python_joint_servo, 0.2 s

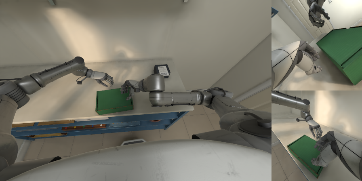R joints 34 43 -65 139 22 -66 83, 437 11 969, -18 47 -86, 93 35 0, 38, tips 14 24 134, 25 78 136, 6 78 135, -11 78 131. L joints 54 49 -65 81 131 -57 -83, 606 141 870, -6 -34 -94, 15 93 -34, 28, tips 15 -29 134, 25 -74 135, 7 -73 135, -11 -74 131. Torso joints 792. Base. Head -8 56. Camera 126 -10 1478, 55 -8 -83, -14 -99 0
right.servo_j([0.599, 0.743, -1.126, 2.432, 0.389, -1.155, 1.446])
right.gripper.move(0.038)
right.move_thumb(0.014, 0.024, 0.134)
right.move_index(0.025, 0.078, 0.136)
right.move_middle(0.006, 0.078, 0.135)
right.move_ring(-0.011, 0.078, 0.131)
left.servo_j([0.945, 0.858, -1.131, 1.418, 2.285, -0.986, -1.445])
left.gripper.move(0.028)
left.move_thumb(0.015, -0.029, 0.134)
left.move_index(0.025, -0.074, 0.135)
left.move_middle(0.007, -0.073, 0.135)
left.move_ring(-0.011, -0.074, 0.131)
torso.move(0.792)
base.move(0.000, 0.000, 0.000)
head.move(-0.140, 0.979)

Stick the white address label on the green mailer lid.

right.servo_j([0.584, 0.915, -1.050, 2.476, 0.509, -1.050, 1.399])
right.gripper.move(0.033)
right.move_thumb(0.014, 0.026, 0.133)
right.move_index(0.025, 0.075, 0.135)
right.move_middle(0.006, 0.077, 0.135)
right.move_ring(-0.011, 0.076, 0.131)
left.servo_j([0.970, 0.914, -1.138, 1.510, 2.296, -0.961, -1.391])
left.gripper.move(0.019)
left.move_thumb(0.016, -0.034, 0.134)
left.move_index(0.025, -0.070, 0.135)
left.move_middle(0.007, -0.068, 0.135)
left.move_ring(-0.011, -0.069, 0.131)
head.move(-0.140, 0.976)
